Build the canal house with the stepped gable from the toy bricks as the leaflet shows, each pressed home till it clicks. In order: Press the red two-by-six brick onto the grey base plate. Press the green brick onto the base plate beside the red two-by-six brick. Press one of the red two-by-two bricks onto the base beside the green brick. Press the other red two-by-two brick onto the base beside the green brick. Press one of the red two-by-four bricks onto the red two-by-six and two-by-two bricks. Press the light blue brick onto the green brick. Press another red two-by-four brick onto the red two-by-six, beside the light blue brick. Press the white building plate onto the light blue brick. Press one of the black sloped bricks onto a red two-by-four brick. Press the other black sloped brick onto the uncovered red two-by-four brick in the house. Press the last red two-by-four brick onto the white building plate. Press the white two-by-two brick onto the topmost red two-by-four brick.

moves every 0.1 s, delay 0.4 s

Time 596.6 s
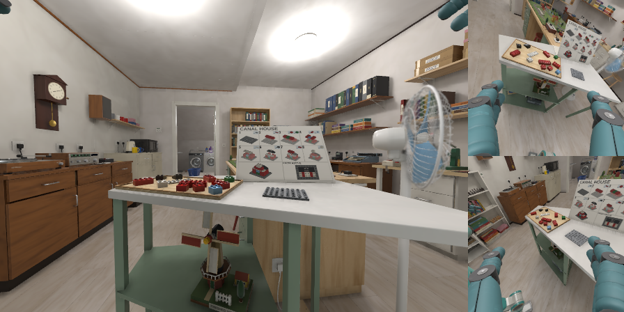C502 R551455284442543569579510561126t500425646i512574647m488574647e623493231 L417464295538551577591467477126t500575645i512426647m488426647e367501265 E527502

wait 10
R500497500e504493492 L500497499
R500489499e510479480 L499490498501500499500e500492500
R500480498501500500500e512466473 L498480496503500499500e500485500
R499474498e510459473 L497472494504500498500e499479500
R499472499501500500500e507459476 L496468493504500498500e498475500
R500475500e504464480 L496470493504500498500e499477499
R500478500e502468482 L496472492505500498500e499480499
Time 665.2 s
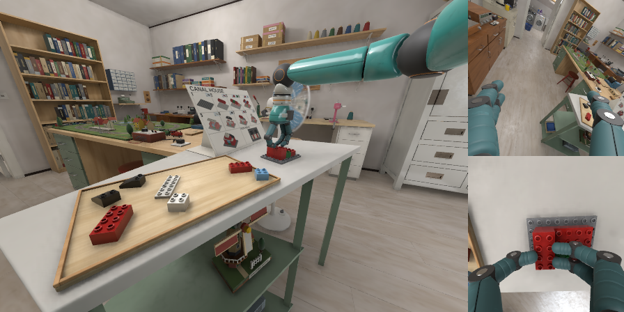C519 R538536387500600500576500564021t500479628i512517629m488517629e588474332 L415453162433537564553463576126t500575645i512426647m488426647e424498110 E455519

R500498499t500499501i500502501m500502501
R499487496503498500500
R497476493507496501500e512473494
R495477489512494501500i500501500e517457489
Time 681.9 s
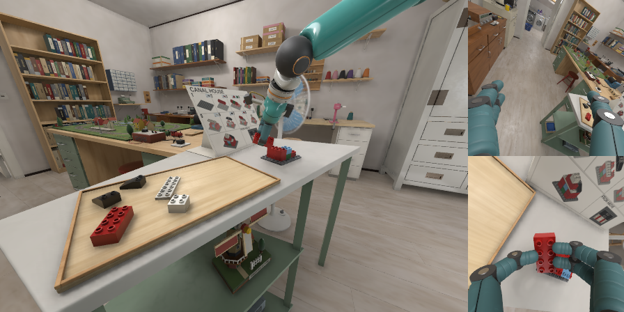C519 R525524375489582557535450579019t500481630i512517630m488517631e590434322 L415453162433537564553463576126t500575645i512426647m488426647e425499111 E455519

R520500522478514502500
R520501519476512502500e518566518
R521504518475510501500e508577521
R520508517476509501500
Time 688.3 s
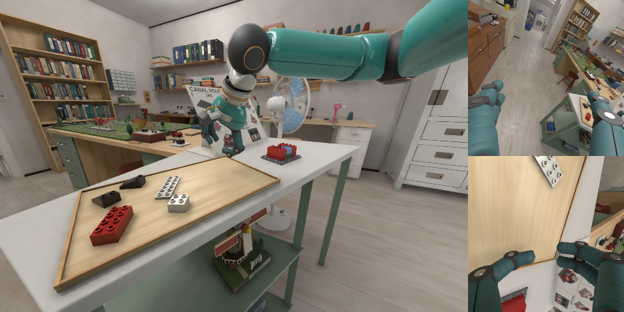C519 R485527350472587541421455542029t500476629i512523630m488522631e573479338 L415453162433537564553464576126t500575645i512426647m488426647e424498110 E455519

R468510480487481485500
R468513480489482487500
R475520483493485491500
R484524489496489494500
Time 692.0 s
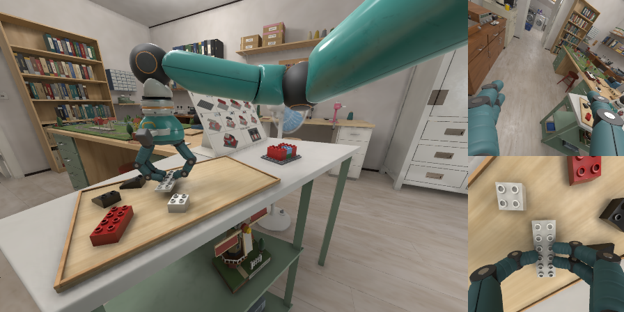C519 R462536333498600502400498493018t500481629i512516631m488516631e539487340 L415453162433537564553463576126t500575645i512426647m488426647e425498110 E455519

R541492523518513515500
R544492526513515510500
R547493529507517506500
R549495531502518503500
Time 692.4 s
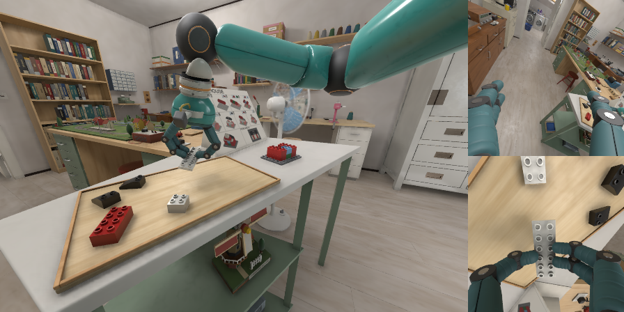C519 R477528342477593528403475504018t500481629i512516631m488516631e567479340 L415453162433537564553463576126t500575645i512426647m488426647e424499111 E455519

R550496532500519502500
R550497533499519502500
R549498533497518501500
R546499532490517498500
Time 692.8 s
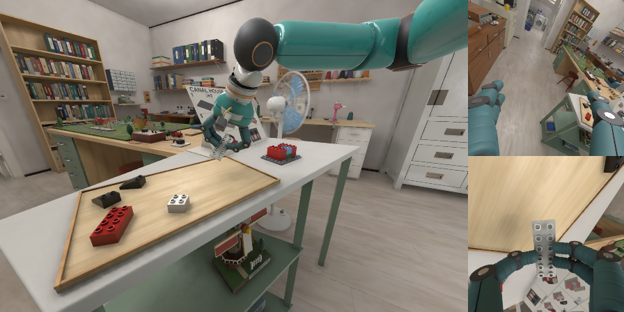C519 R496525354473583549411460520018t500481629i512516631m488516631e587463332 L415454162433537564553463576126t500575645i512426647m488426647e424499111 E455519

R543500530482516496500
R540500529477513496500
R537501528475511497500
R536503526475510498500
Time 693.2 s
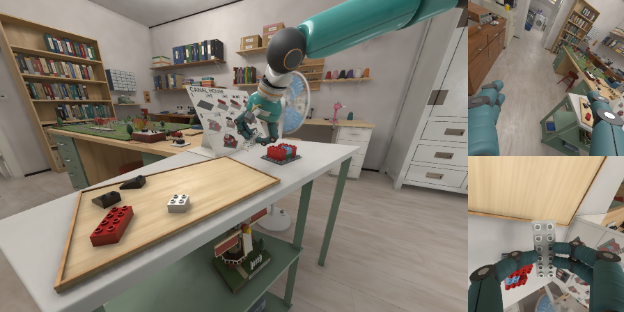C519 R518524368486585551420460545018t500481629i512516631m488516631e593442324 L415454162433537564553463576126t500575645i512426647m488426647e424499111 E455519

R536506525477509498500
R531512520484507499500
R522517514491504499500e495519507
R512512508497502499500
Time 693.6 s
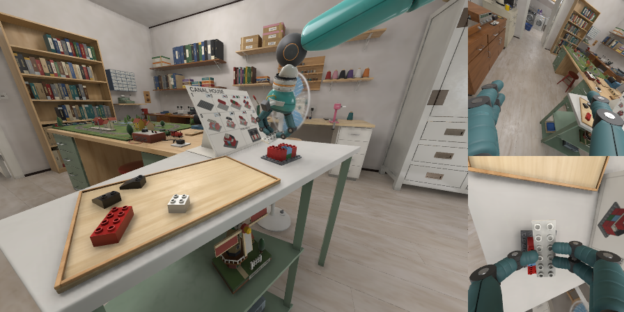C519 R535524380498598521430484570018t500481629i512516631m488516631e593446325 L415454162433537564553463576126t500575645i512426647m488426647e424499111 E455519

hold
R501499501
R501500500
R501501500
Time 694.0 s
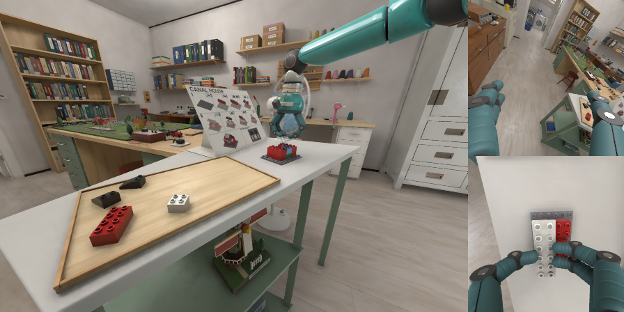C519 R547529387500600499436501577018t500481629i512516631m488516631e591455329 L415453162433537564553464576126t500575645i512426647m488426647e424498110 E455519

R500504500
R499508500500500499500
R499510500
R500509501
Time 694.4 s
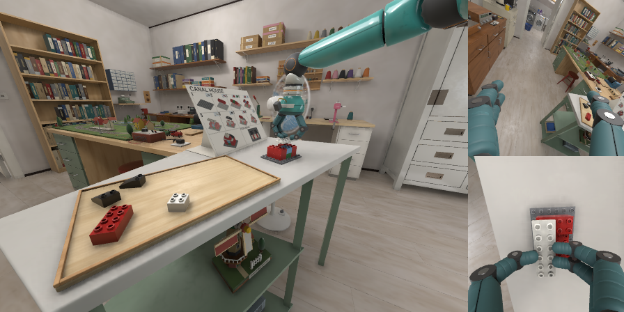C519 R547529388500600500437500577018t500481629i512516631m488516631e591455329 L415453162433537564553463576126t500575645i512426647m488426647e424498110 E455519

R500508500
R499506500
R498503500
R497502501
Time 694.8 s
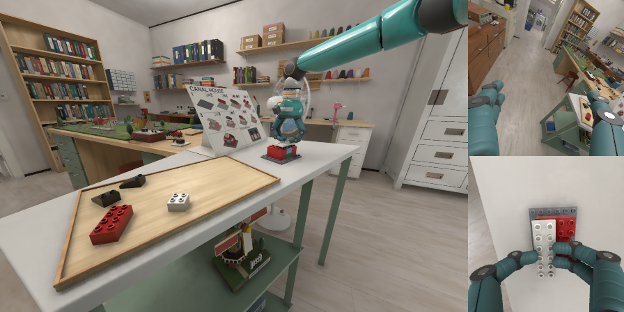C519 R547533388501600500437501577018t500481629i512516631m488516631e590457330 L415453162433537564553463576126t500575645i512426647m488426647e424498110 E455519

R499502502
R502502502
R503503499
R502506497
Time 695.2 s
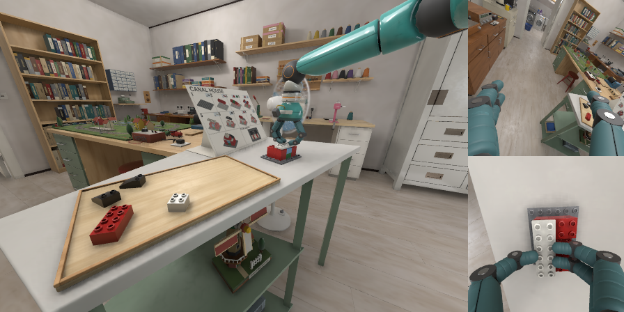C519 R547534388501600500437501577018t500481629i512516631m488516631e590458330 L415453162433537564553463576126t500575645i512426647m488426647e424498111 E455519

R501516497
R500525497
R500525497
R500522497
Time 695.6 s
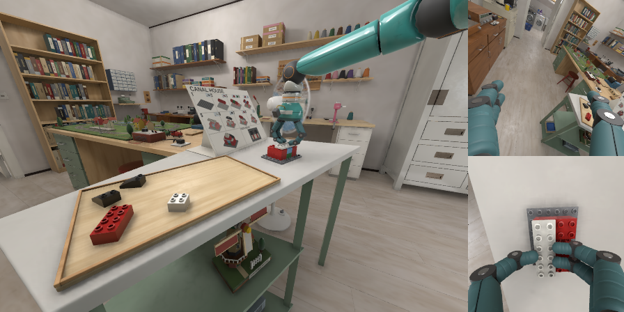C519 R547534388501600501437500577018t500481629i512517631m488516631e590458330 L415453162433537564553463576126t500575645i512426647m488426647e424498111 E455519

hold
hold
R500512497
R500504498t500508498i500494499m500493499
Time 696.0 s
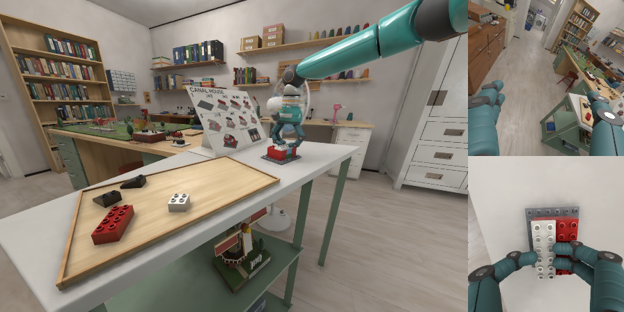C519 R547536389501600502437499577019t500480627i512517628m488516629e590459331 L415453162433537564553463576126t500575645i512426647m488426647e424498111 E455519

R500500498t500502499i500498499m500497499
R500498499499500500500t500499499i500500499m500500499
R500497499t500497499i500502499m500502499
hold
Rt500499500i500503501m500504501
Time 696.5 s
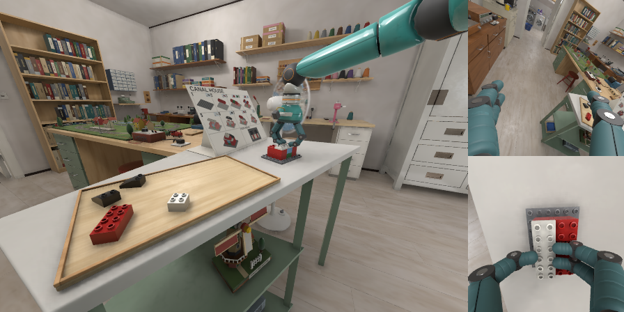C519 R547536388501600500437501577019t500480628i512516629m488516629e590459330 L415453162433537564553464576126t500575645i512426647m488426647e424498110 E455519

Rt500500501i500503501m500504501
Rt500500502i500503502m500503502
Rm500502501
R499499499t500498501i500504501m500503501
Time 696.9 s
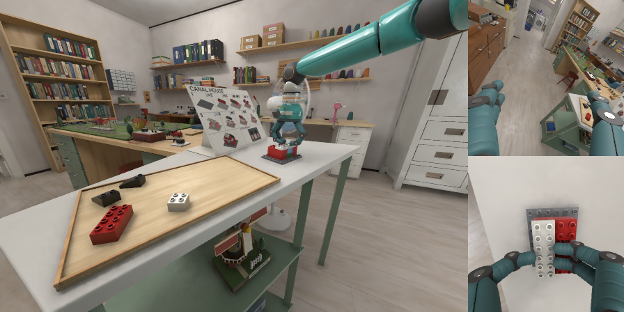C519 R547535388501600500437501577023t500478627i512518628m488518629e590459330 L415453162433537564553463576126t500575645i512426647m488426647e424498110 E455519

R494489497501498500500
R487479493502496499500
R474480484507492499500
R463487476513488499500
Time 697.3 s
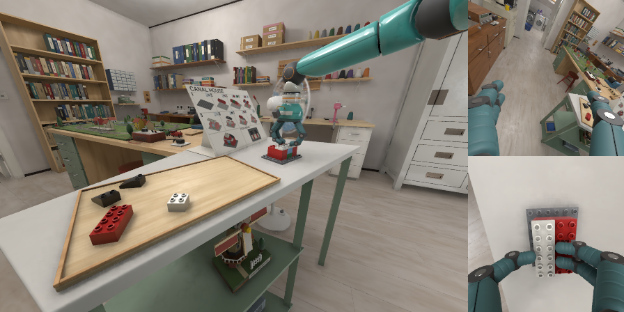C519 R547535388501600500437501577027t500477629i512521630m488521630e590458330 L415453162433537564553463576126t500575645i512426647m488426647e424498110 E455519

R459493473518485500500
R460496473520484501500
R461498473520483502500
R462498474520481503500
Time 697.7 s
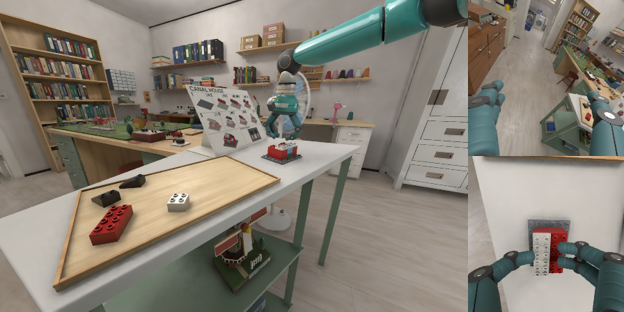C519 R536527382502599511428494569030t500476629i512524630m488523630e591452328 L415453162433537564553464576126t500575645i512426647m488426647e424498110 E455519

R462499474518480503500
R461500474516479502500
R459500474512477499500
R457500474508476497500
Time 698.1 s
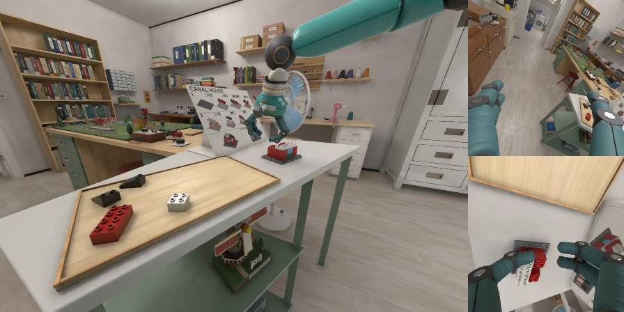C519 R519526371493591540414474543030t500476629i512524630m488523630e592449327 L415453162433537564553464576126t500575645i512426647m488426647e424498110 E455519

R457500475505476495500e478533515
R457500475504475494500
R457501474504475493500
R457503473504475493500
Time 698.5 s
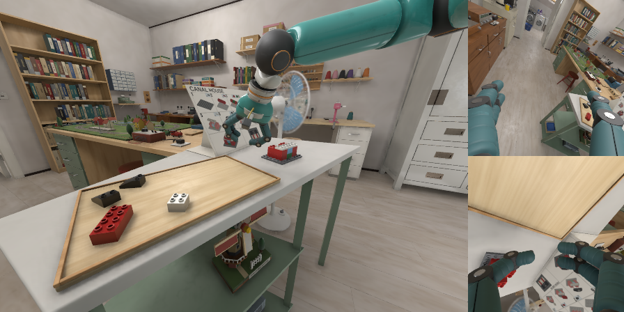C519 R501525360477583551405470507030t500476629i512524630m488523630e588462332 L415453162433537564553464576126t500575645i512426647m488426647e424498110 E455519

R457502474503476493500
R458502475502476493500
R459502476498478489500
R461502478493480485500
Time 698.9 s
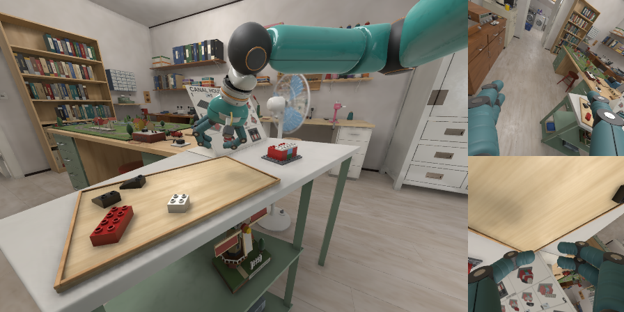C519 R482526349467583545407480470030t500476629i512524630m488523630e575475338 L415453162433537564553464576126t500575645i512426647m488426647e424499110 E455519

R463502481490482482500
R466502483488484480500
R468503483486486479500
R469503483485487478500
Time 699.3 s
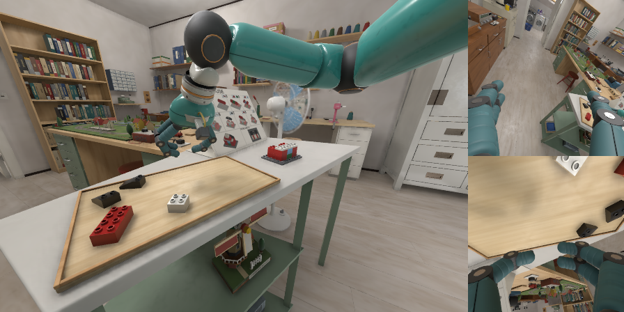C519 R465527338468589531420492441030t500476629i512524630m488523630e554481341 L415453162433537564553464576126t500575645i512426647m488426647e424498110 E455519

R469504484485488478500
R468505484485488479500e434490478
R470507485486490481500e438485474
R472507486489492484500e443484469
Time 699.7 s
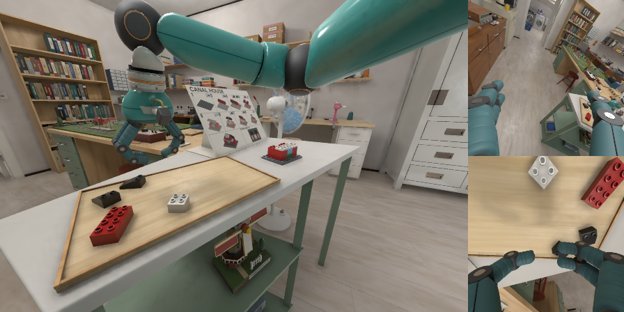C519 R451528330494600507434502425030t500476629i512524630m488523630e527481340 L415453162433537564553464576126t500575645i512426647m488426647e424498110 E455519

R475511487491493488500e449490466
R479519490493494492500e459500466
R486520494496495495500
R493511498
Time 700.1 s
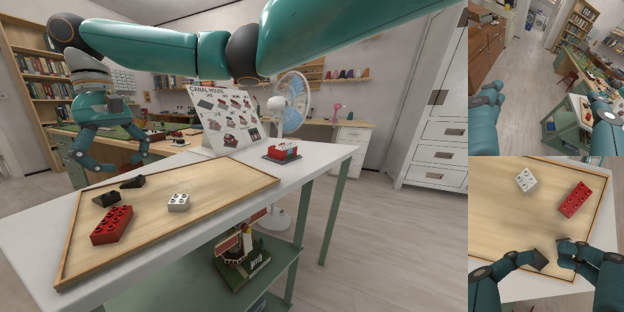C519 R439531323523597488447502415030t500476629i512524630m488523630e500476328 L415453162433537564553464576126t500575645i512426647m488426647e424498110 E455519

hold
hold
R501501500
R500501500
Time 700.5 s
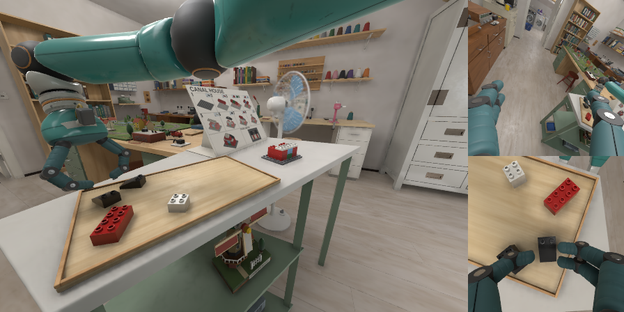C519 R432537319533593483454500411030t500476629i512524630m488523630e487476317 L415453162433537564553463576126t500575645i512426647m488426647e425498110 E455519

hold
hold
R501505499499500500500
R502511498499499500500
